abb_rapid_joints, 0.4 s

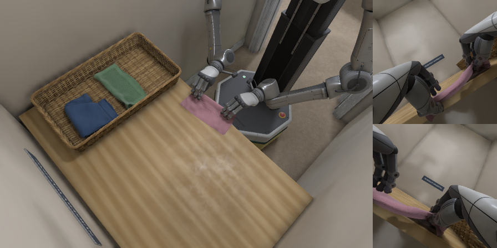R joints 22 19 -76 64 -87 -56 138, 568 9 30, 75 25 -61, 61 12 79, 0, tips 17 41 136, 26 54 136, 8 54 137, -11 52 132. L joints 0 26 -50 75 -104 -49 139, 521 146 24, 79 -7 -61, -61 -2 -79, 25, tips 13 -15 134, 25 -59 135, 7 -54 136, -11 -52 132. Torso joints 892. Base. Camera 1070 496 1089, -31 -34 -89, -80 60 6
T_ROB_R: MoveAbsJ [22.0,19.2,-75.7,63.8,-86.8,-55.6,138.4], vmax, fine, tool0;
T_ROB_R: g_MoveTo 0.0;
T_ROB_R: Set_thumb [16.9,41.2,135.6];
T_ROB_R: Set_index [25.6,53.9,135.7];
T_ROB_R: Set_middle [7.7,53.9,136.9];
T_ROB_R: Set_ring [-11.2,51.8,131.6];
T_ROB_L: MoveAbsJ [0.3,25.7,-49.6,74.8,-104.0,-49.0,139.4], vmax, fine, tool0;
T_ROB_L: g_MoveTo 25.4;
T_ROB_L: Set_thumb [12.7,-15.0,133.9];
T_ROB_L: Set_index [25.0,-58.9,135.4];
T_ROB_L: Set_middle [6.7,-54.2,135.5];
T_ROB_L: Set_ring [-11.2,-52.1,131.8];
Set_torso [892.5];
Set_base [0.0,0.0,0.0];

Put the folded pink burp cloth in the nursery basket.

T_ROB_R: Set_thumb [19.7,63.5,127.6];
T_ROB_R: Set_index [22.1,41.9,131.3];
T_ROB_R: Set_middle [6.3,45.7,132.7];
T_ROB_R: Set_ring [-11.2,51.9,131.6];
T_ROB_L: g_MoveTo 18.1;
T_ROB_L: Set_thumb [13.3,-19.9,133.9];
T_ROB_L: Set_index [25.0,-52.4,135.0];
T_ROB_L: Set_middle [6.7,-51.3,135.5];
T_ROB_L: Set_ring [-11.2,-51.7,131.8];
